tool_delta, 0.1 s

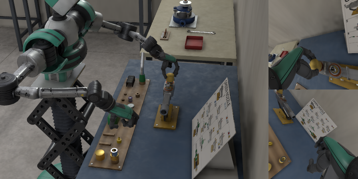R -69 925 1201, 0 100 -1, 97 0 23, 27, tips 16 17 107, 16 76 107, 6 44 74, -10 40 66, -21 39 60. L 155 976 1702, 4 100 -3, -90 2 -43, 34, tips 15 -22 124, 24 -71 126, 6 -71 125, -10 -43 56, -22 -42 50. Base. Camera 1969, -2 53 85, 100 3 0

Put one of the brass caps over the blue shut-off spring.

R500500500500500500501t499500500i500500500m500500500r500500500l500500500 L499501504500500500485t502482496i499510498m500507498r500500500l500500500 B500500500
